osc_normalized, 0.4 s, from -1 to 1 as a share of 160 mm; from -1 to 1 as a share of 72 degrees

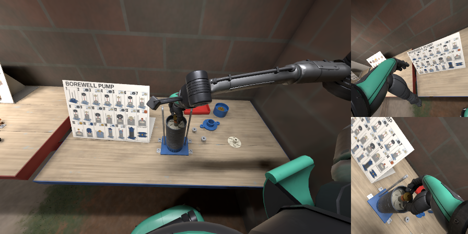R 428 -157 971, 2 -6 -100, 100 -1 2, 28, tips 15 25 124, 24 68 125, 7 69 125, -10 41 65, -21 39 59. L 425 246 1211, 1 0 -100, -100 0 -1, 96, tips 15 12 123, 21 -106 124, 4 -106 125, -13 -107 122, -28 -104 102. Base. Head -20 40. Camera 128 -30 1307, 64 -26 -72, -34 -94 4

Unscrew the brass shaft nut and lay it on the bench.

[0.008, -0.007, -0.004, -0.015, 0.002, -0.669, 0.42, 0.000, 0.000, 0.000, 0.000, 0.000, 0.000, 0.000, 0.000, 0.000, 0.000, 0.000, 0.000, 0.000, 0.000, 0.000, 0.000, 0.000, 0.000, 0.000, 0.000, 0.000, -1.00, 0.000, 0.000, 0.000, 0.000, 0.000, 0.000, 0.000, 0.000, 0.000, 0.000, 0.000, 0.000, 0.000, 0.000, 0.000, 0.000, 0.000, 0.000, 0.000, 0.000]
